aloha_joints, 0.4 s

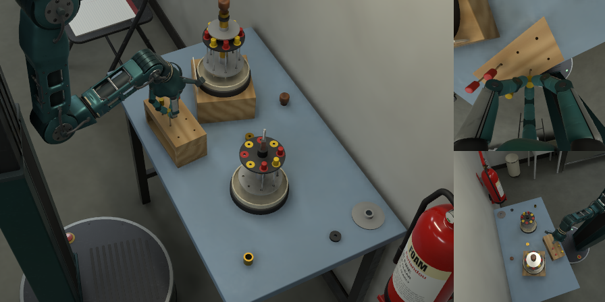R joints -22 -16 120 14 -67 159, 319 124 165, 0 0 -100, -74 -67 0, 8, tips 0 -12 151, 11 7 151, -10 6 151. Torso joints 818. Base. Camera 166 -1071 1503, 16 60 -79, 97 -25 1
[-0.392, -0.278, 2.103, 0.237, -1.168, 2.777, 0.05, 0.000, -0.012, 0.151, 0.011, 0.007, 0.151, -0.010, 0.006, 0.151, 0.818, 0.000, 0.000, 0.000]

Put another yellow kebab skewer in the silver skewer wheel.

[-0.387, -0.245, 2.275, 0.225, -1.367, 2.822, 0.16, 0.000, 0.013, 0.135, -0.020, -0.011, 0.125, 0.021, -0.012, 0.125, 0.818, 0.000, 0.000, 0.000]
